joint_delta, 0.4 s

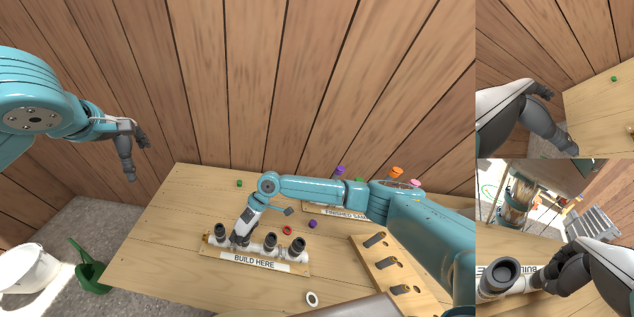R joints 56 35 -81 98 92 -63 -68, 336 -78 127, 1 0 -100, -50 87 -1, 30, tips 15 23 124, 22 69 125, 4 69 125. L joints 79 41 -51 127 59 -110 67, 441 172 439, 0 0 -100, -100 0 0, 96, tips 15 12 123, 21 -106 124, 4 -106 125. Torso joints 399. Base. Camera 122 -14 701, 72 -13 -68, -17 -98 0

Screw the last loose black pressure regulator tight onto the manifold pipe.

R442571517618303640859484t509553470i498464483m501479492 B500500500
